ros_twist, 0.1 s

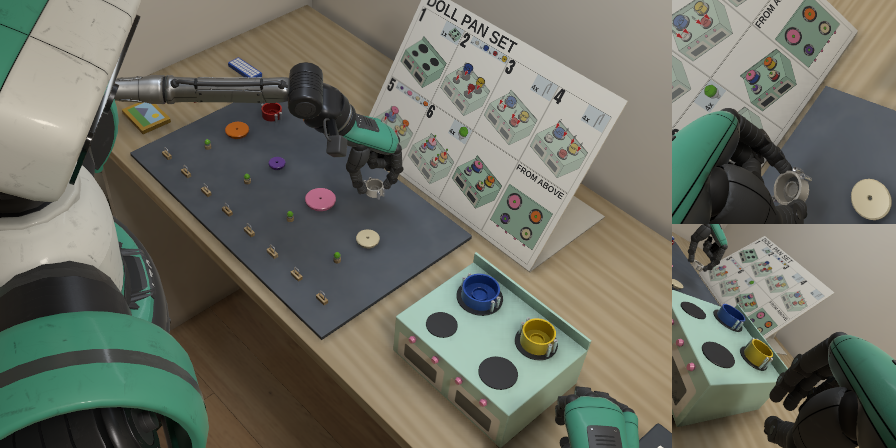R 538 -172 136, 21 46 -87, 36 79 50, 12, tips 15 33 124, 21 60 125, 4 61 125, -12 61 122, -28 63 109. L 504 348 86, 1 0 -100, -100 8 -1, 14, tips 15 -26 124, 15 -66 125, 6 -45 62, -10 -42 57, -22 -41 51. Base. Camera 99 -584 1029, 24 66 -71, 94 -34 0

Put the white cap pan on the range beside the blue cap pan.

right_twist: {linear: {x: 0.000, y: 0.000, z: 0.000}, angular: {x: 0.00, y: 0.00, z: 0.00}}
right_gripper: {position: 0.012}
right_thumb: {thumb_x: 0.000, thumb_y: 0.000, thumb_z: 0.000}
right_index: {index_x: 0.000, index_y: 0.000, index_z: 0.000}
right_middle: {middle_x: 0.000, middle_y: 0.000, middle_z: 0.000}
right_ring: {ring_x: 0.000, ring_y: 0.000, ring_z: 0.000}
right_little: {little_x: 0.000, little_y: 0.000, little_z: 0.000}
left_twist: {linear: {x: -0.007, y: -0.223, z: 0.058}, angular: {x: 0.00, y: 0.00, z: 0.00}}
left_gripper: {position: 0.000}
left_thumb: {thumb_x: 0.000, thumb_y: 0.000, thumb_z: 0.000}
left_index: {index_x: 0.000, index_y: 0.000, index_z: 0.000}
left_middle: {middle_x: 0.000, middle_y: 0.000, middle_z: 0.000}
left_ring: {ring_x: 0.000, ring_y: 0.000, ring_z: 0.000}
left_little: {little_x: 0.000, little_y: 0.000, little_z: 0.000}
cmd_vel: {linear: {x: 0.000, y: 0.000}, angular: {z: 0.00}}
